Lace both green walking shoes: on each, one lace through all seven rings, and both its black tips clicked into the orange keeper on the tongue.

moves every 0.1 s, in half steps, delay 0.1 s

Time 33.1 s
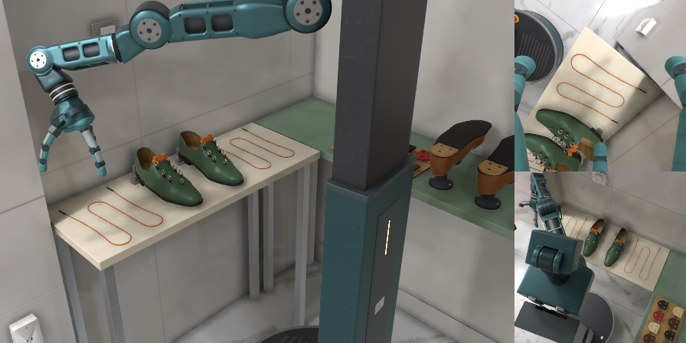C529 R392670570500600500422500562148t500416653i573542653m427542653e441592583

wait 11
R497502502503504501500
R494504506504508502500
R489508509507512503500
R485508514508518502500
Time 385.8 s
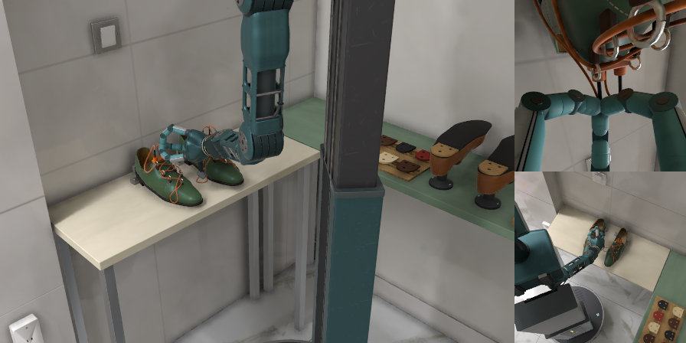C529 R428698644404509527473443422000t500493637i507504637m493504636e501652560

R499496498t500500497i498499497m501500498
R499494498t500494499i504502499m496503500
Rt500493500i506503500m494503501
R504496500t500494501
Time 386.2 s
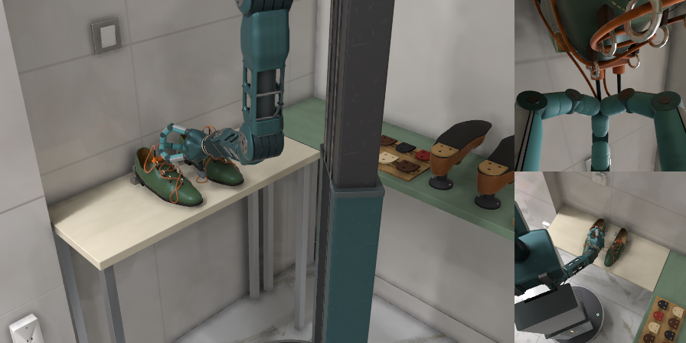C529 R427697643404509527473443423004t500489636i509505635m491505635e501652560

R517494496
R524492494t500499500
R525492491
R517492494
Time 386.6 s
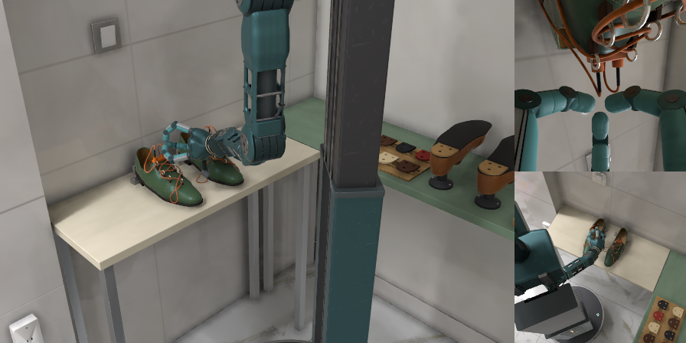C529 R431696643404509527473443423013t500485636i513507636m488507636e502652558

R508496497
hold
hold
R502498499m499501500
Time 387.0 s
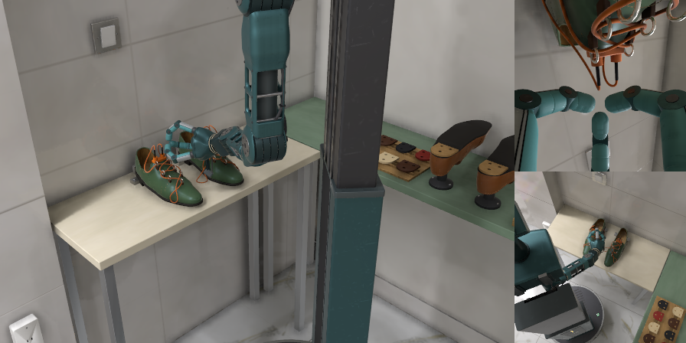C529 R433695642404509527473443422013t500485636i513507636m488507636e503652556

R510482493501500502500t500494500i505503500m494503500
R518460484503498505500t500488501i510506500m490506500
R535434466507496515500t500485501i514508500m486508500
R552416447512494523500t500485505i516509507m485509507
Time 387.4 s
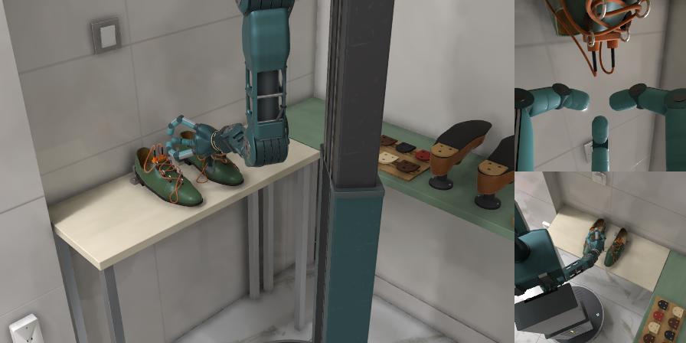C529 R435690640404507526475443421030t500476637i519511636m481511636e504652553

R560404438514494529500t500488508i512507509m488507509
R558402439514494529500t500493506
R545420452512496523500
R530446469510496515500t500498502
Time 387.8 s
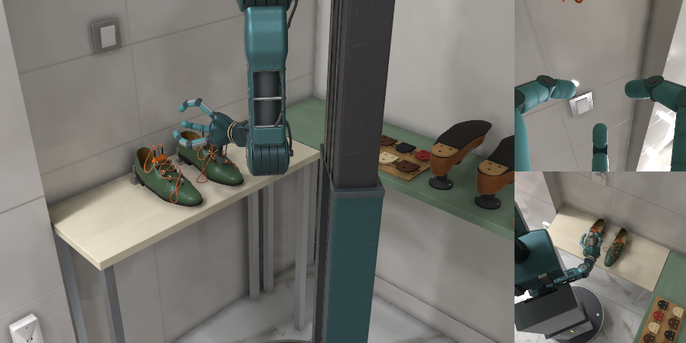C529 R447671628403487523487447416061t500462645i533519645m466519645e504651538

R515472486t500499501
R507490496500498504500t500500499
Rt500501499
hold
